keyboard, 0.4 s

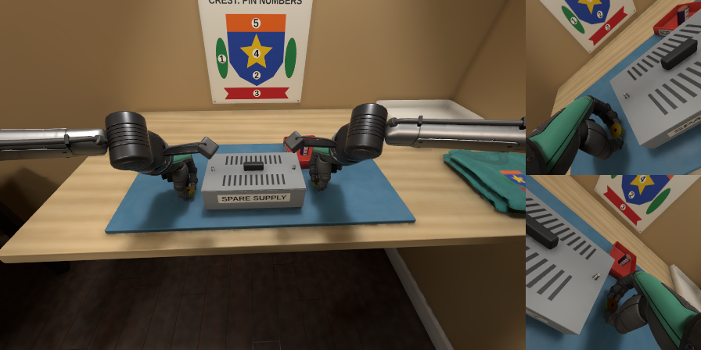R 136 355 391, 2 100 0, -4 0 100, 19, tips 15 30 124, 23 64 125, 6 65 125, -9 40 59, -21 40 54. L -171 357 364, 1 100 0, 5 0 -100, 19, tips 15 -28 124, 24 -62 125, 6 -61 125, -10 -40 62, -21 -40 56. Base. Head -3 33. Camera 393, 0 65 76, 100 -1 0

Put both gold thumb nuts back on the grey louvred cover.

R> r18 q1 x15 ring -1 1 -1 little 0 1 -1 L> r18 s1 q1 x15 thumb 1 -1 0 ring 0 -1 -4 little -1 -1 -3
